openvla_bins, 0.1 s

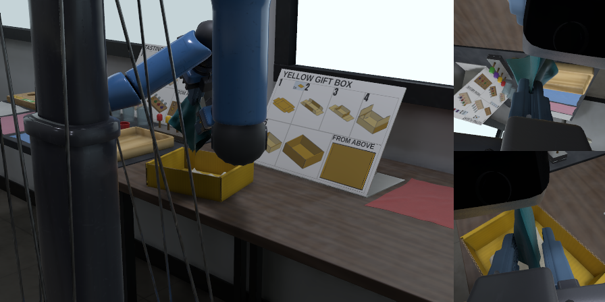R -53 -63 1540, -36 24 90, 87 -24 42, 30. L -85 -138 1565, -22 57 80, -87 25 -42, 3. Base. Camera 553, 1 -96 -29

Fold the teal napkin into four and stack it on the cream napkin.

128 127 129 134 127 131 93 128 128 128 128 128 128 12 128 128 128
